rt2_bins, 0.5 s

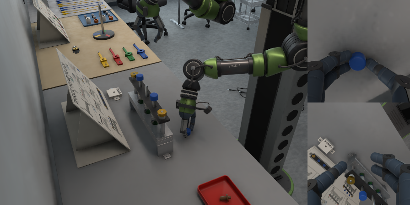R 417 -207 1082, 0 -1 -100, -81 59 0, 39, tips 0 -28 145, 12 28 146, -12 28 147. L 407 95 818, -1 -1 -100, 72 69 -2, 23, tips 0 20 146, 12 -20 147, -12 -20 146. Base. Camera 817 795 1549, -30 -75 -59, -91 40 -5

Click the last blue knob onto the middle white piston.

0 128 128 128 128 128 128 176 128 128 128 128 128 128 128 128 128 128 128 128 128 128 128 243 128 125 127 128 130 127 128 129 128 128 128 128
